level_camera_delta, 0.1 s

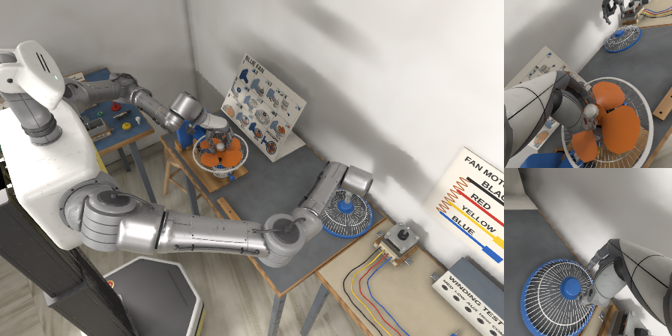R 369 1026 726, 0 100 0, 54 0 84, 36, tips 13 15 134, 17 86 135, 7 47 80, -11 43 71. L -109 977 912, 0 100 -2, -97 -1 -25, 29, tips 15 -28 134, 25 -72 136, 7 -74 136, -11 -74 131. Base. Camera 1959, 1 77 63, 100 -1 0

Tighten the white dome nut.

R501501499500500500499t500500500i500500500m500500500r499500500 L501500499502475499491t501496500i500506500m500506500r500505500 B500500500
